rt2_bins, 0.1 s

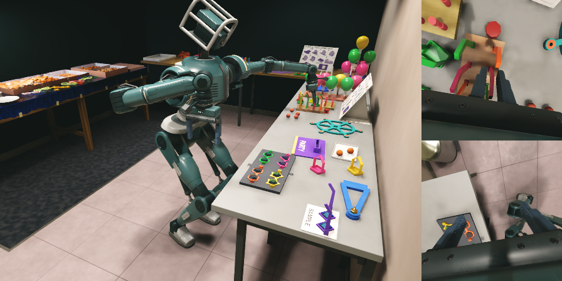R 356 -386 920, 0 0 -100, -97 -24 0, 100. L 333 768 787, 24 7 -97, 29 -96 0, 18. Base. Camera 976 -1097 1349, -58 70 -42, 77 64 1

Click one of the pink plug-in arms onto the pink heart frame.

0 128 128 128 128 128 128 24 128 127 128 128 128 128 254 128 128 128
